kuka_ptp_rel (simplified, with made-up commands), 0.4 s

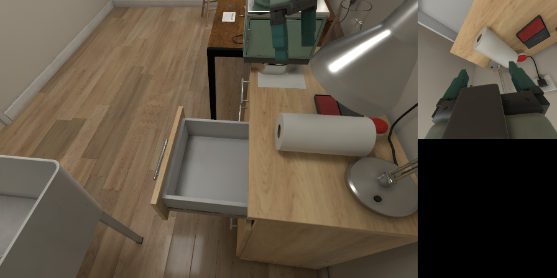R joints 10 8 2 141 52 21 75, 360 -15 1094, 33 25 -91, -74 66 -9, 94. Camera 837 -142 1369, -59 -11 -80, -12 99 -5

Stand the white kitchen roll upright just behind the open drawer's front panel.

PTP_REL {A1 16.22, A2 6.50, A3 10.00, A4 2.94, A5 35.23, A6 3.27, A7 -53.38}
